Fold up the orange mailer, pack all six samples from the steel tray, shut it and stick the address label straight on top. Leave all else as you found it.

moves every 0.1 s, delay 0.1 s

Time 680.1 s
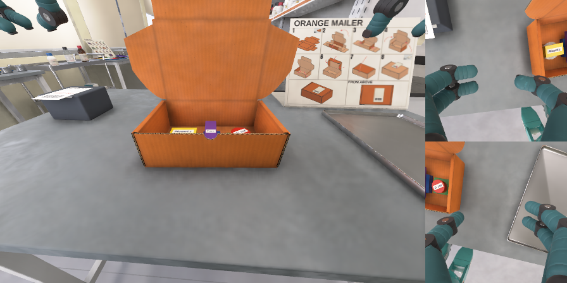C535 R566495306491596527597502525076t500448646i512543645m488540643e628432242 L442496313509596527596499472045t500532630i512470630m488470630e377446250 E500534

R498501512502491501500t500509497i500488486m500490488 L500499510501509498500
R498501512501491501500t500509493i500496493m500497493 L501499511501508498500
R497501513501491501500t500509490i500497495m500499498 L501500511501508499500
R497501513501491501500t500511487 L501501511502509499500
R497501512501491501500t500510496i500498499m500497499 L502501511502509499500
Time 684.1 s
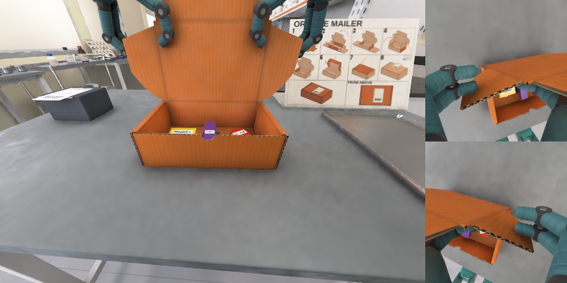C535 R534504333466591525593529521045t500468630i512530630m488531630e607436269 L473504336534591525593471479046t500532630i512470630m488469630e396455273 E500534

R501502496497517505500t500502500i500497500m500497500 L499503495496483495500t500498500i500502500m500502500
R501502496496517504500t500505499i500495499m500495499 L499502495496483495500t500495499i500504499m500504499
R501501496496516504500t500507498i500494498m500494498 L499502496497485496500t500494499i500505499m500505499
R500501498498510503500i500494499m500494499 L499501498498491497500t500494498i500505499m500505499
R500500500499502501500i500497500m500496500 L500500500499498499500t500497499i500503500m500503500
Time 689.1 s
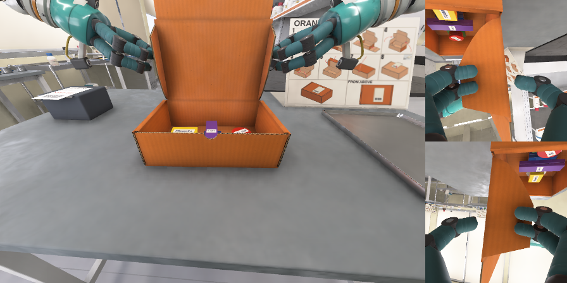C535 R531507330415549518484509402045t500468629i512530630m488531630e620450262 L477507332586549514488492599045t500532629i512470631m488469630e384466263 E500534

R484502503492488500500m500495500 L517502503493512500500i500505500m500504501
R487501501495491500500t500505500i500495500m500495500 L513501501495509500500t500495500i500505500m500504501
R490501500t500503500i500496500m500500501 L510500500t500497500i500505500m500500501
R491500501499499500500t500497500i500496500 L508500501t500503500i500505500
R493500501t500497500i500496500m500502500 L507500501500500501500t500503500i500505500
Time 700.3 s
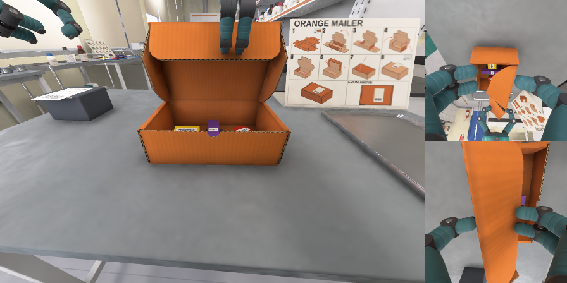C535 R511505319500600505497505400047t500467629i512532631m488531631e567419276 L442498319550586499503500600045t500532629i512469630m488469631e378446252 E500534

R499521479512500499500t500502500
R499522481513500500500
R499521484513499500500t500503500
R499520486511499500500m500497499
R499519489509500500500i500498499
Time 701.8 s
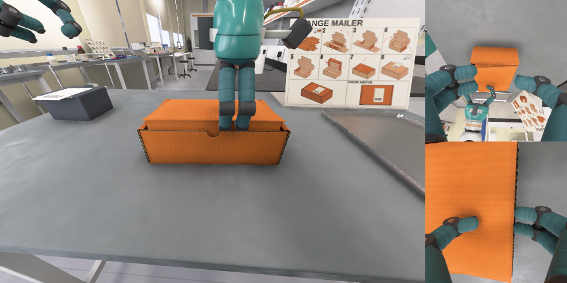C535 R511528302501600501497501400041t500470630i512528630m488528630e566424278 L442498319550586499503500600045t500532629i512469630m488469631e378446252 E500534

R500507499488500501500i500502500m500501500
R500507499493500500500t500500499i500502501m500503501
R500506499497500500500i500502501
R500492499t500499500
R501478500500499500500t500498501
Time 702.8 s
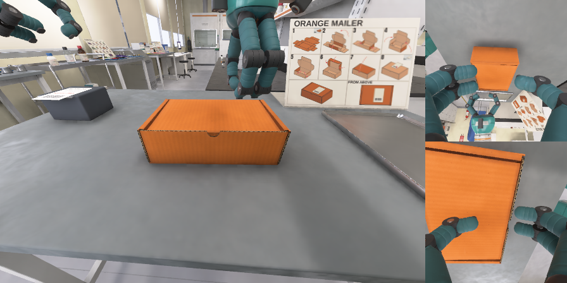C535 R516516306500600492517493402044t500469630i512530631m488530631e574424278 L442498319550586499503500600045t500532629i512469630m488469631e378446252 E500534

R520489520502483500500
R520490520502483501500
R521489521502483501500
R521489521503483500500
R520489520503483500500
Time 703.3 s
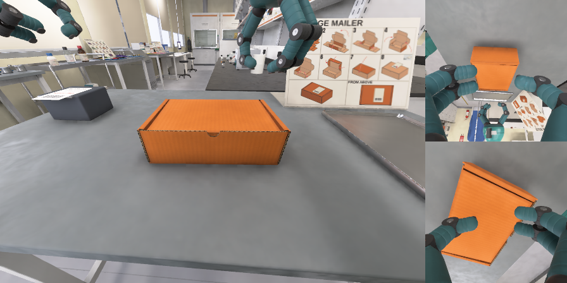C535 R528509319501600497551497414044t500469630i512530631m488530631e584426276 L442498319550586499503500600045t500532629i512469630m488469631e378446252 E500534

R520489520502483500500
R519490519502484501500
R512494512501490501500
hold
hold
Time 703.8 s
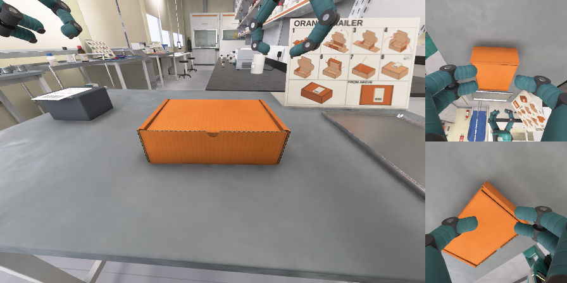C535 R535505326499600500569500427044t500469630i512530631m488530631e588428276 L442498319550586499503500600045t500532629i512469630m488469631e378446252 E500534

hold
hold
B496505506
B489513515
L497500498500500500500 B483520523
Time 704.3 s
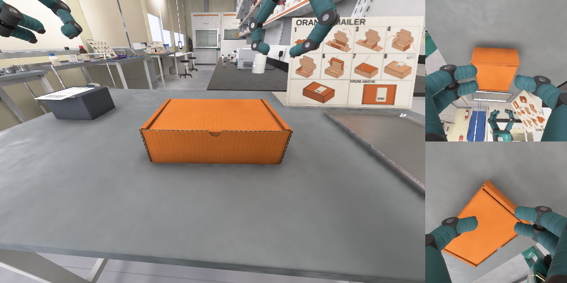C535 R535506326499600500569500427044t500469630i512530631m488530631e588428275 L442498319550587498503500600045t500532629i512469630m488469631e378446252 E500534

B481523526
B483521523
B489513515
R504503502500500500500
hold
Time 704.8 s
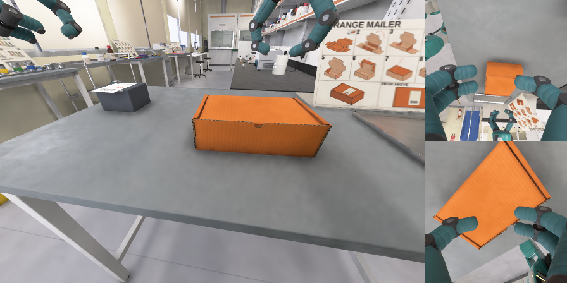C535 R535505326500600500569500427044t500469630i512530631m488530631e589428276 L442498319550586499503500600045t500532629i512469630m488469631e379446252 E500534

R502501502
hold
hold
hold
hold
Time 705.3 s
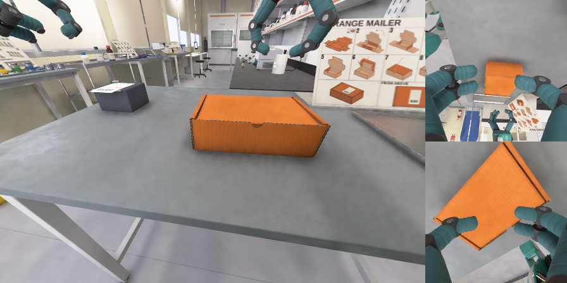C535 R535505326500600500569500427044t500469630i512530631m488530631e588428276 L442498319550587499503500600045t500532629i512469630m488469631e378446252 E500534

hold
hold
R500500500 L500500500
R500500500 L500500500t500501501i500499501m500499501
Lt500508509i500492508m500492508
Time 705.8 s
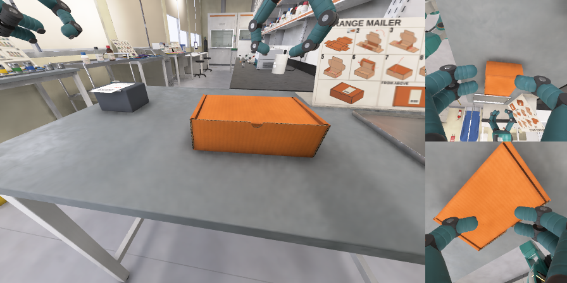C535 R535505326500600500569500427044t500469630i512530631m488530631e588428276 L442498319550587499503500600045t500532629i512469630m488469631e378446252 E500534

Lt500518515i500477515m500477515
Lt500531515i500466514m500466514
Lt500530508i500471508m500471508
Lt500521501
Lt500512498i500491499m500491499
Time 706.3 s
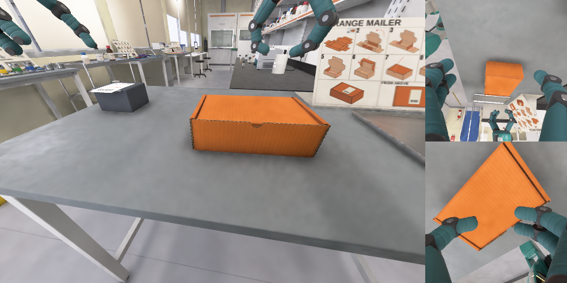C535 R535505326500600500569500427044t500469630i512530631m488530631e588428276 L442498319550587499503500600121t500569647i512431647m488431648e378446252 E500534

Lt500506499
hold
Li500499500
Rt500499501i500501501m500501501
Rt500492508i500509508m500508508
Rt500479515i500524515m500523515
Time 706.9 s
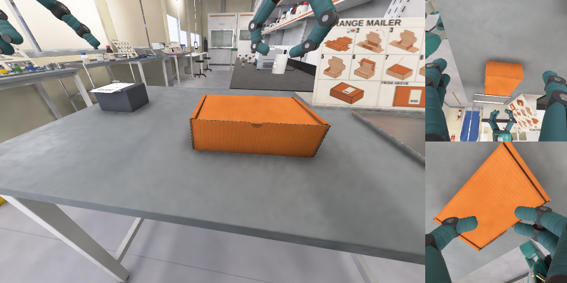C535 R535505326500600500569500427050t500466632i512533634m488533634e588428276 L442498319550587499503500600126t500575646i512426647m488426647e378446252 E500534

Rt500466515i500535514m500535514
Rt500469508i500529508m500529508
Rt500480501i500515502
Rt500490498i500508499m500508499
hold
Rm500503499
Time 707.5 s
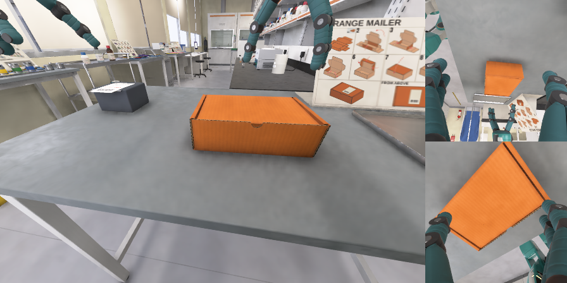C535 R535505326500600500569500427126t500426646i512571647m488572647e588428276 L442498319550587499503500600126t500575646i512426647m488426647e378446252 E500534

R499500500500499500500t500505500i500496500m500494500 L498501501499498499500t500493500i500507500m500507500
R498501502500496500500i500490500m500490500 L494502503496494496500t500488500i500512500m500512500
R497501503501493501500t500505500i500496500m500496500 L491504504493491493500t500489500i500511500m500512500
R497501503501492501500t500504499i500496499m500497499 L490505505492490491500t500491499i500511499m500511499
R497501503501493501500t500503500 L490504505493490492500t500494500i500511500m500511500
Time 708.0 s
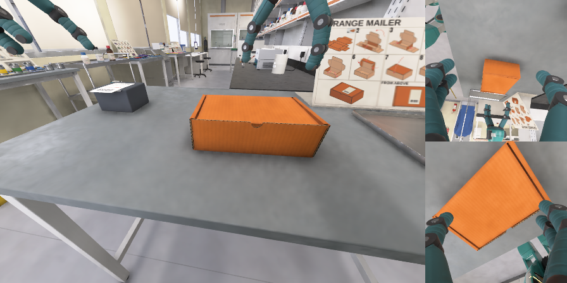C535 R534506327499600501574501433117t500431646i512566647m488565647e588429276 L439500320556583497494508600107t500563646i512439647m488439647e377448251 E500534

R497501504501493501500t500503500 L490504505493490492500t500495500i500511500m500512500
R497501504501492500500i500498501m500498501 L491504505492490492500t500494500i500512500m500512500
R497501503500492500500t500501500i500499500m500499500 L490505505492490492500t500493499i500512500m500512500
R497501503500493501500t500501500i500498500m500498500 L490505505493490492500t500492499i500512500m500512500
R497501503501493501500t500505502i500495501m500495501 L490504504493490492500t500492500i500512500m500512500
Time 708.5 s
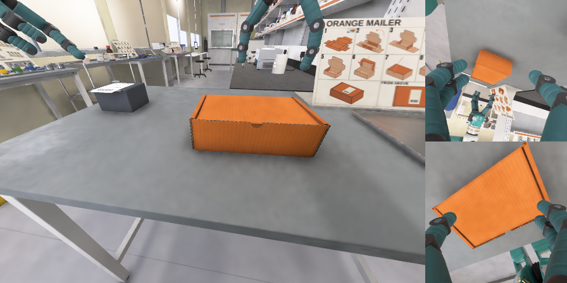C535 R533506329498600502583503444110t500435646i512562647m488562647e587431277 L434502323569573498477524594079t500552646i512457647m488457647e376452250 E500534

R497501503501492501500t500501500i500501500m500501500 L491504504493490492500t500491500i500512500m500512500
R497501504501492501500 L491504505493490492500t500491500i500512500m500512500
R498502504501493501500t500498499 L490505505492490492500t500491500i500512500m500512500
R498501503501493500500 L491505505492490492500t500488500i500512500m500512500
R497501503500492500500 L491505504493490492500t500488500i500505500m500505500
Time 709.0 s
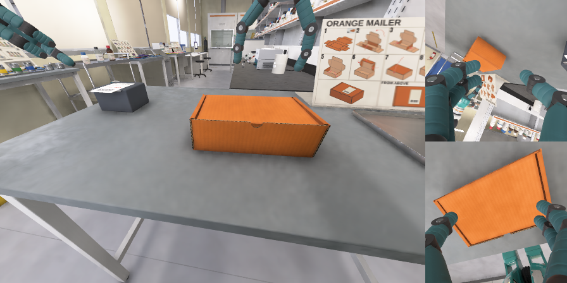C535 R531507331496600503589505455109t500437646i512562647m488562647e587432278 L429504325578563502466540585051t500541645i512473647m488473647e375455250 E500534

R496501503500492501500 L491504504493490492500t500488500i500506500m500505500
R497502503501493501500 L490504505492490492500t500488500
R498501504501493501500 L491505505492490492500t500499500i500502500
R497501504501493501500 L491505504493490492500t500496499i500505499m500505499
R497501503501493501500 L492505504493490492500t500495500i500501500m500501500
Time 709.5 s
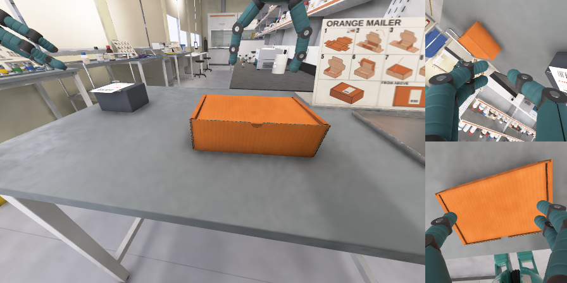C535 R530507333494600503595507469109t500436646i512563647m488562647e586434279 L424506328586551509458558570026t500524646i512481647m488481647e374459249 E500534

R497501503501492500500 L491506505493490492500t500496499i500502499m500502499
R497501503500492500500 L492507505493490492500t500499500i500499500m500498500
R497501504500493501500 L493507504492490492500t500498500
R497501504501493501500 L494508504492490492500
R498501503501494501500 L495509504493490492500
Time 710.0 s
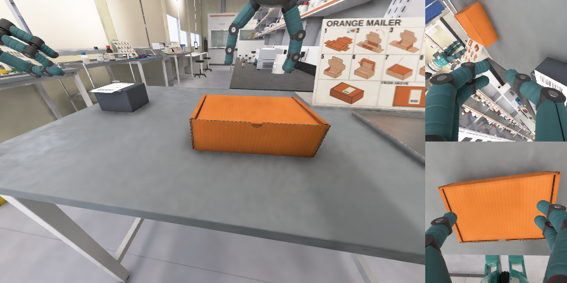C535 R528508335492600503598508484109t500436646i512563647m488562647e585436280 L420509331590539521456575550021t500520645i512483646m488482646e372464247 E500534

R499501501 L495509504493490492500
R500501500500499500500 L496509504492490492500
R500500500 L497510504492490492500
L499511503492490493500
L499511503493490493500
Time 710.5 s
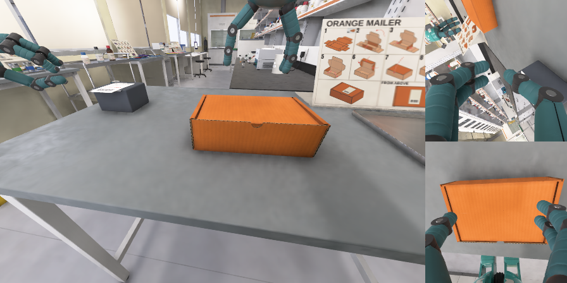C535 R527508335492600504599509489109t500436646i512563647m488562647e585437281 L418515333590529533461587530020t500519645i512483646m488482646e371467244 E500534

L499511503493489492500
L500511502493490492500
L501511502492490492500
L501511502492490492500
L501511502493490492500
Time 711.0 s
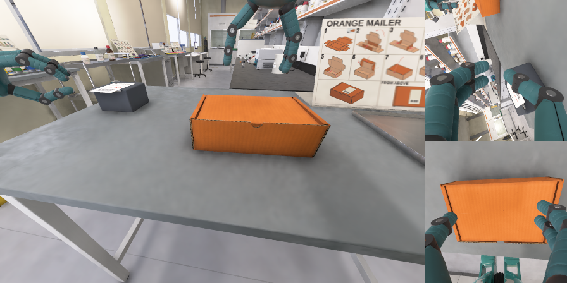C535 R527508335491600504599509489109t500436646i512563647m488562647e585437281 L417521335586522547470595509020t500519645i512483646m488482646e370471241 E500534

L501510503493490492500
L501511503492490492500
L501511502492489492500
L502509501494491494500
L500505501497496497500
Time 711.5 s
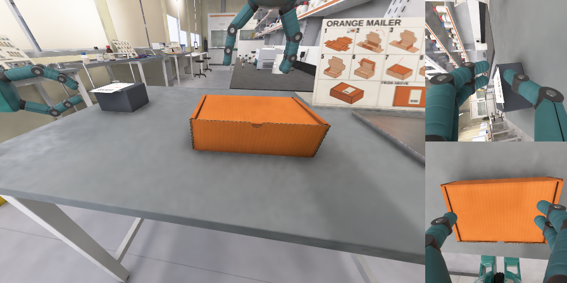C535 R527508335492600504599509489109t500436646i512563647m488562647e585437281 L418526336579518559484598492020t500519645i512483646m488482646e369474239 E500534

L500501501499499499500
L500500500
hold
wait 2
L501499500
hold
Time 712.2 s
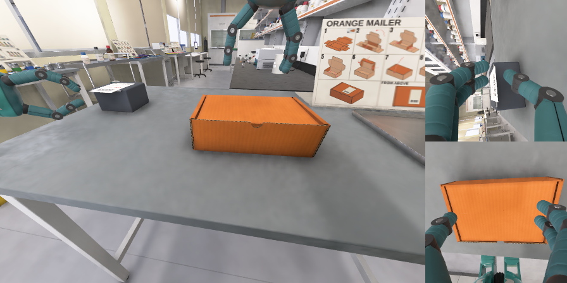C535 R527508335492600504599509489109t500436646i512563647m488562647e585437281 L418527337577517561487598489020t500519645i512483646m488482646e369474238 E500534

L501499500
hold
hold
L501503512500499500500e505503510
L502506523500498500500e509509518
L502507527500497500500e511512519
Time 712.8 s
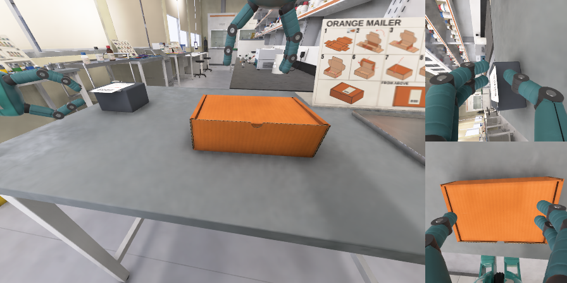C535 R527508335492600504599509489109t500436646i512563647m488562647e585437281 L418528340577517562487598489020t500519645i512483646m488482646e371476242 E500534

L501508527500497500500
L502502527
L503502523
L502499517
L501500510
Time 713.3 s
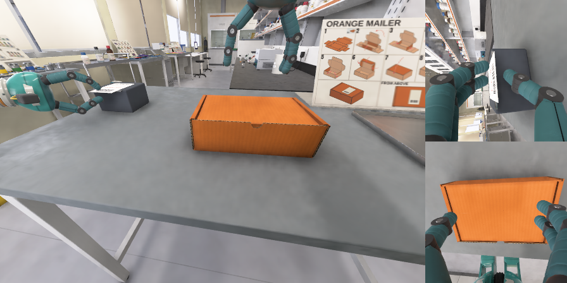C535 R527509335492600504599509489109t500436646i512563647m488562647e584437281 L420530354575517564487599489020t500519645i512483646m488482646e378481252 E500534

L500500504500499500500
hold
hold
Lt500497500i500504500m500503500
Lt500496500m500504500
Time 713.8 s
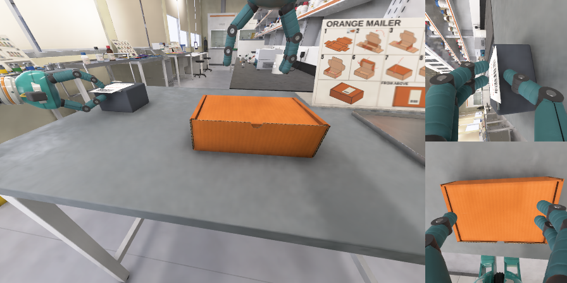C535 R527509335492600504599509489109t500436646i512563647m488562647e584437281 L420530355575517564487599488020t500519645i512483646m488482646e378482253 E500534

Lt500496500i500505500m500504500
Lt500496500i500505500m500504500
Lt500496500i500505500m500504500
Lt500496500i500505500m500504500
Lt500496500i500505500m500504500
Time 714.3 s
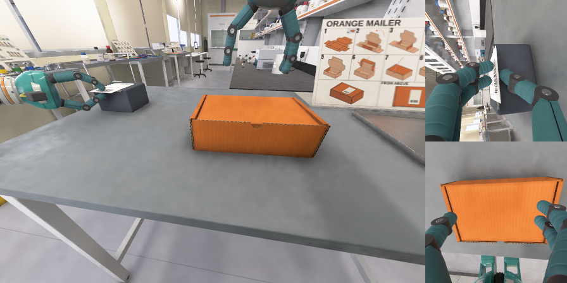C535 R527509335492600504599509489109t500436646i512563647m488562647e584437281 L420530355574517564487598488007t500512645i512490647m488488646e378481253 E500534

Lt500496500i500505500m500504500
Lt500496500m500504500
Lt500498500i500501500m500505500
Li500502499m500501500
Lt500496498i500505498m500502499
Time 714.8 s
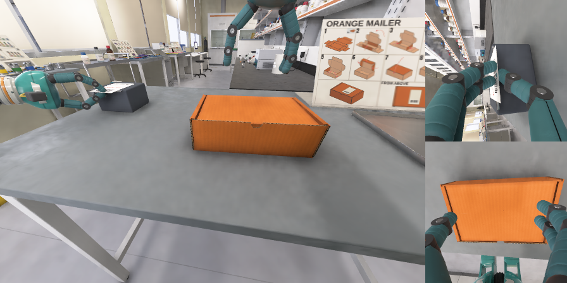C535 R527509335492600504599509489109t500436646i512563647m488562647e585437281 L420530355574517564487598488000t500509646i512493647m488493647e378481253 E500534

Lt500493497i500507497m500504498
Lt500492496i500508497m500505498
Lt500491496m500505498
Li500508497
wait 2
L500495500
L500487500
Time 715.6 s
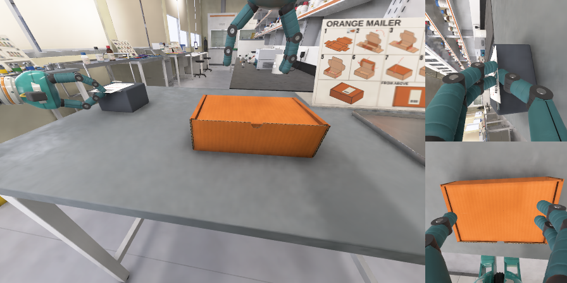C535 R527509335492600504599509489109t500436646i512563647m488562647e584437281 L420530355574517564487599488000t500508645i512494647m488494646e378481252 E500534

L501474499
L503464497
L513467491
L524476485
L532489481
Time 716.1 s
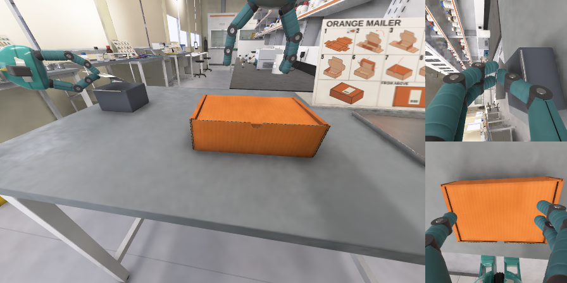C535 R527508335492600504599509489109t500436646i512563647m488562647e584437281 L423516354574517564487599489000t500508645i512495647m488494646e374472249 E500534

L535496480
L537500479500500499500
L537501479
L537502479500500499500
L538501479
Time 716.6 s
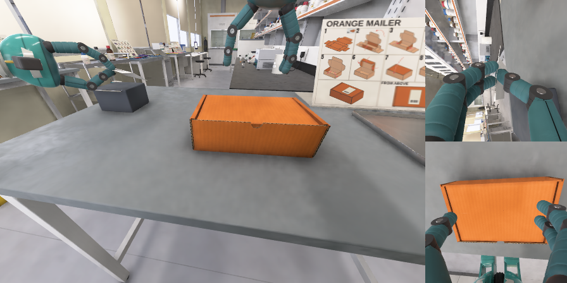C535 R527509335491600504599509489109t500436646i512563647m488562647e584437281 L443513342574517565488599488000t500508645i512495647m488494646e370473241 E500534

L539501478500500499500
L538501478500500498500
L538501479
L538501479501500499500
L538500478501499499500
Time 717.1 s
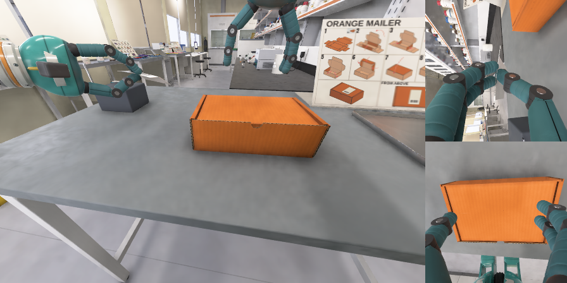C535 R527509335491600504599509489109t500436646i512563647m488562647e584437281 L462513331574515566490599488000t500508645i512495647m488494646e371486238 E500534

L538500478
L537500479500500498500
L537500480500500498500e525546496
L539501482e530545498
L540500484500499499500e534540501
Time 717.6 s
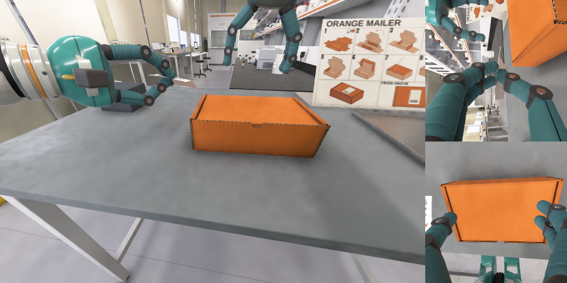C535 R527508335491600504599509489109t500436646i512563647m488562647e585437281 L482513320573513567493599488000t500508645i512495647m488494646e381511235 E500534

L541498488501499498500
L541500492
L542500496500500499500
L542500497500499499500
L543500497500499498500
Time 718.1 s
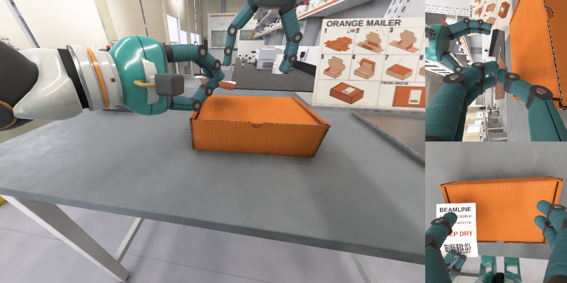C535 R527509335492600504599509489109t500436646i512563647m488562647e585437281 L505513314573512568495599488000t500508645i512495647m488494646e402529237 E500534

L542499498
L542500497500500499500
L538501497499499499500
L523505498494499501500
L507509500488500502500
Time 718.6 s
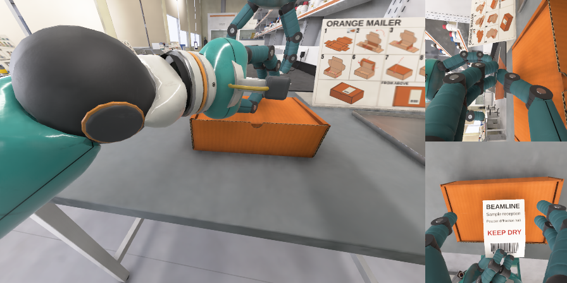C535 R527509335492600504599509489109t500436646i512563647m488562647e584437281 L529513312572511569498599486000t500508645i512495647m488494646e429539240 E500534

L500512501484500502500
L499512501485500502500
L500507501491500502500
hold
L500500500
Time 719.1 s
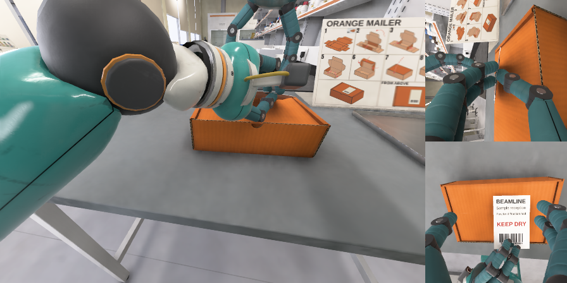C535 R527508335492600504599509489109t500436646i512563647m488562647e584437281 L530519312571528564494593465000t500507645i512495647m488494646e430537244 E500534

hold
hold
L499500501
L497500503500499500500
L496500504
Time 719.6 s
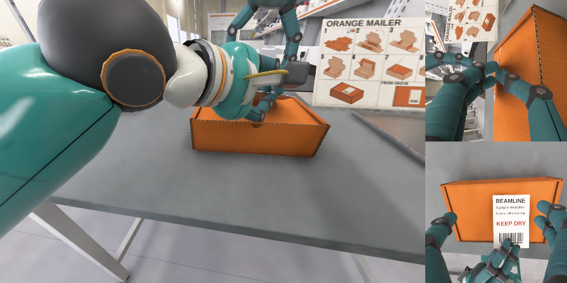C535 R527509335492600504599509489109t500436646i512563647m488562647e585437281 L529519313571528565495593465000t500507645i512495647m488494646e430537244 E500534

L497500503
hold
hold
hold
R488511497 L500501500494500501500
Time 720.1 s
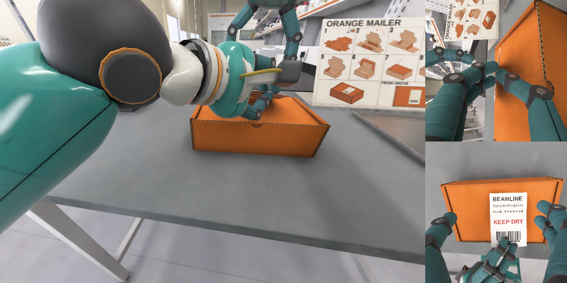C535 R527508335492600504599509489109t500436646i512563647m488562647e585437281 L528519314571528565495593465000t500507645i512495647m488494646e429537245 E500534

R477522495 L499502500489500502500e502493513
R472527494500499500500 L499503501487499502500
R474525495 L499503501487499502500
R485522497e487508505 L500503500487500502500
R496520499 L500503500488500502500
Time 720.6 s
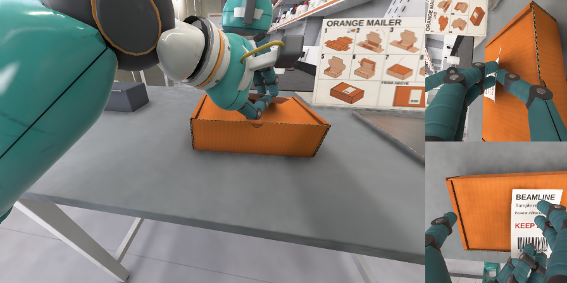C535 R515521333492600503599509489109t500436646i512563647m488563647e576442284 L528521313569545556492583444000t500507645i512495647m488494646e431533251 E500534

R500519500 L500501501493500501500
R500518500
R501516499 L500500500
Lt500494498i500507497m500502499
Rm500496502 Lt500498499i500502499m500501499
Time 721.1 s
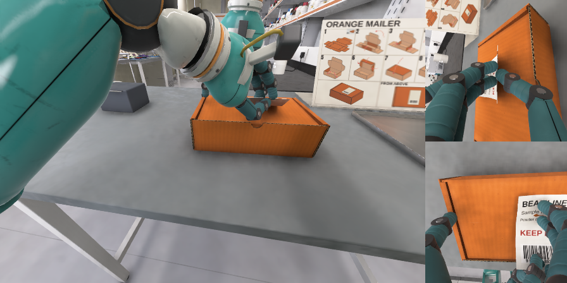C535 R515525333494600504599506490112t500436646i512564646m488566645e574444285 L528522313569549553491579439000t500508645i512494647m488495646e432532253 E500534

Lt500501500i500499500m500499500
Rm500495502 Lt500502500i500498500m500497500
Ri500499501 Lt500503500i500496500m500496501
Rm500494503 Lt500504499i500495500m500495500
Ri500499501 Lt500504499i500494499m500495500
